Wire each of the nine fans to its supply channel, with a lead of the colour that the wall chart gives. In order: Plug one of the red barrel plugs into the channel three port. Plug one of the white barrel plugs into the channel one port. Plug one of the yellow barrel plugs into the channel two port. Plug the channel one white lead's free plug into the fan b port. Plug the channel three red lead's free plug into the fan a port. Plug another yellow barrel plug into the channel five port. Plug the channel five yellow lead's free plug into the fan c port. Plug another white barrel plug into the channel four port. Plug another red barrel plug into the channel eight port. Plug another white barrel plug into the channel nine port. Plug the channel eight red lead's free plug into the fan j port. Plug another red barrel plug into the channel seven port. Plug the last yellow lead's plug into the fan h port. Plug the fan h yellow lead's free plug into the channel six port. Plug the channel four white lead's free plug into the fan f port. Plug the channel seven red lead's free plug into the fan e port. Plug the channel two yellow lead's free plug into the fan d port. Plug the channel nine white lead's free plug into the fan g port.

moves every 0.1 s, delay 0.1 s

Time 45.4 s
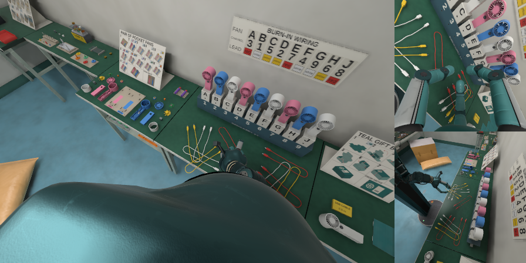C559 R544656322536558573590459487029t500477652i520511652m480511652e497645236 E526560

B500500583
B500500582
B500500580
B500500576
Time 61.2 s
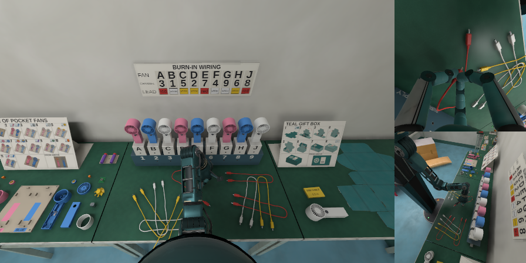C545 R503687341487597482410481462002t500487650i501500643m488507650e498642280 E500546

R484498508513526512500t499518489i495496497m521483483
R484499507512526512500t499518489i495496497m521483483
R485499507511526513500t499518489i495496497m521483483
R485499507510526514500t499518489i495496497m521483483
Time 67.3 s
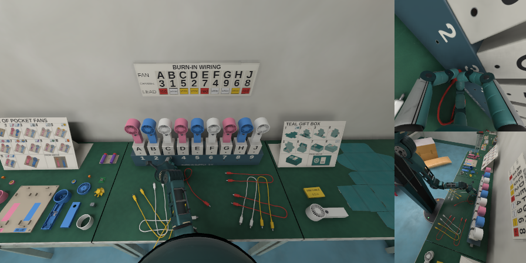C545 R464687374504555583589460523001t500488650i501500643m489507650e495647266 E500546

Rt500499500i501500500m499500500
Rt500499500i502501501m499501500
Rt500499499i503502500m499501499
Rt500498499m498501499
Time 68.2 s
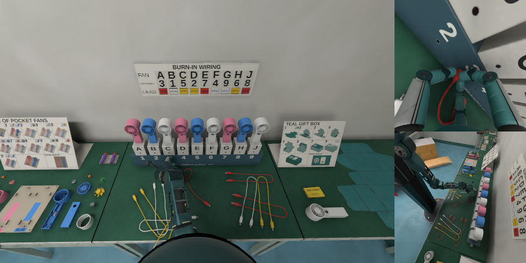C545 R464687374504556583589460523012t500482650i506503645m484509650e494647266 E500546

R499489488i509505505
R498485482500499500500t500498501i506503503m498501501
R494489472499496500500
R489496463498493499500i502501501
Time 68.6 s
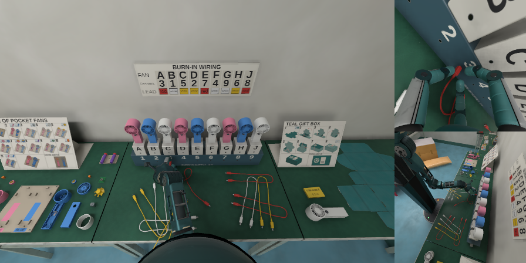C545 R463683368503556583588460524026t500478652i517510651m481511652e495648261 E500546

R484504458496489499500
R479508456494486499500
R478510457494486499500
R478511459494486499500
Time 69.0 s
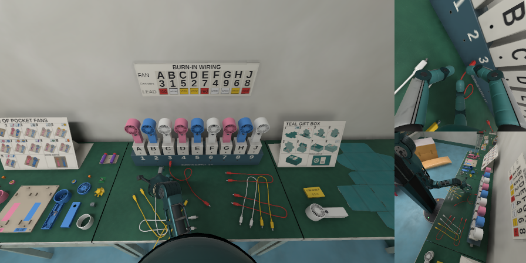C545 R456684351492561579583460539028t500478652i519511652m481511652e498650251 E500546

R482510467495488499500
R487507476496491499500
R493504487
R498501496499498500500
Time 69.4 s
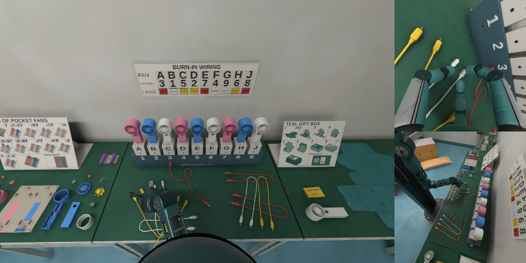C545 R448688336480566572574462555028t500478652i519511652m481511652e500650245 E500546

hold
hold
hold
hold
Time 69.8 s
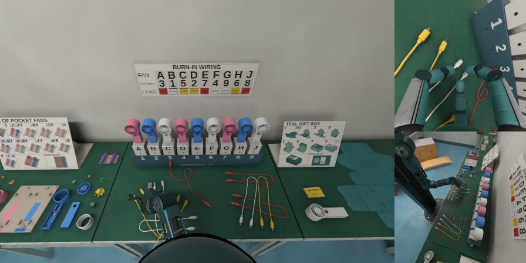C545 R448688335479567571573463557028t500478652i519511652m481511652e500650244 E500546

R497504510
R494508519500501500500
R492513524
R493516522499501500500
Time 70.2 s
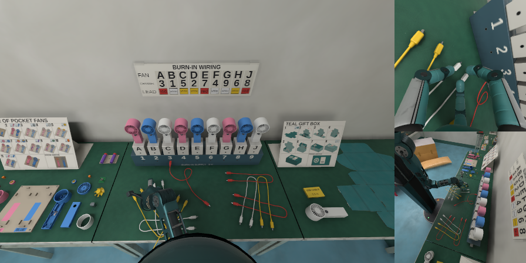C545 R446690341479567572574463556028t500478652i519511652m481511652e499650248 E500546

R496516515
R498513507
R500510501
R500506500
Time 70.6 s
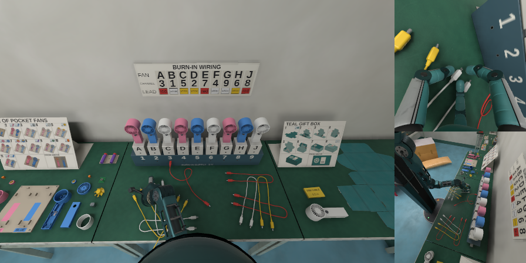C545 R444697346480567571574463556028t500478652i519511652m481511652e496649254 E500546

Rt500499501
Rt500498501
Rt500501501i498499500m502499500
Rt500503501i496498500m504498500
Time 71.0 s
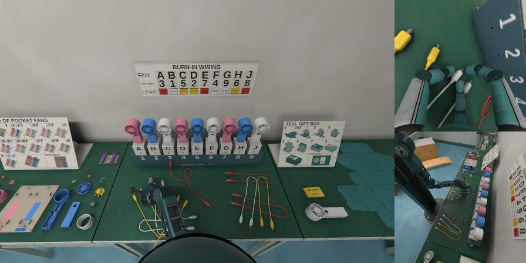C545 R444697346479567572574463556027t500479652i519511652m481511652e496649255 E500546

Rt500503501
Rt500503500i496498500m504498500
Rt500505498i492495497m507496497
Rt500516491i478487486m521488486
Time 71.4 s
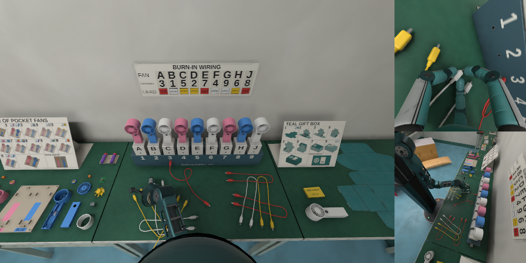C545 R444697346479567571574463556016t500484652i515508652m486508652e496649255 E500546

Rt500525484i469482474m531482475
R500495500t500524485i476486479m530483476
R500489499t500519489i488493491m524486482
R500481500i491495495m523486483
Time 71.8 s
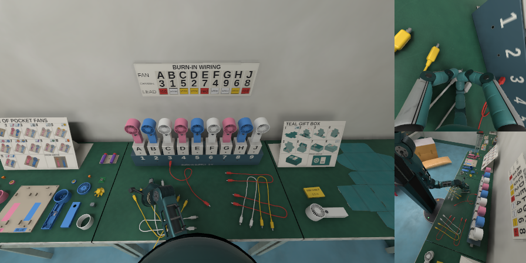C545 R444696346480567571574463556001t500487650i501500644m489507650e496649254 E500546

R500478500t500518490i492495496m523486484
R500484500i492495495m523486484
Rm523486483
Rt500519489m523485483
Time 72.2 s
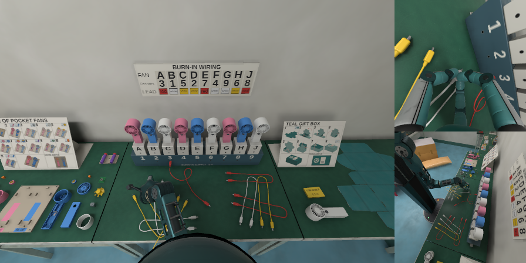C545 R444689346480567571574463556001t500487651i501500645m489507651e496649254 E500546

Rm523485483
R499499502501501500500m523485483
R491493507503504501500i493496495m522484483
R482488513506508501500m522484482
R469491523508512501500m522484483
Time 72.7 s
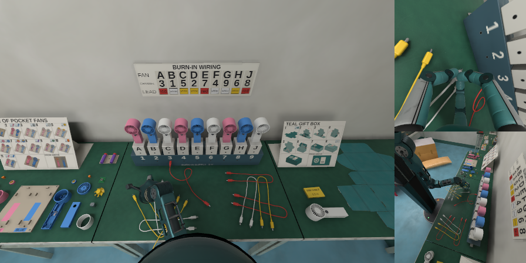C545 R443688347481566573576463553001t500487651i501500645m489507651e495649255 E500546

R461498530509514501500t499519489m522484483
R463500530508511501500t499520487i492495494m524483480
R473500525506507501500t499523485i489493491m527481477
R487500515503504501500t499526483i486491489m529479473
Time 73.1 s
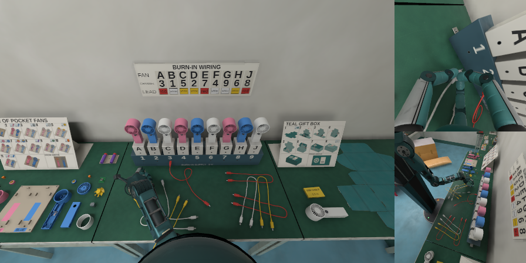C545 R429686359494556582584458534001t500487650i501500644m489507651e486646264 E500546

Rt499527482i484490487m531478471
Rt499525484i487492490m528479474
Rt499519488i494496496m522482481
Rt499519489i495496497m521482482
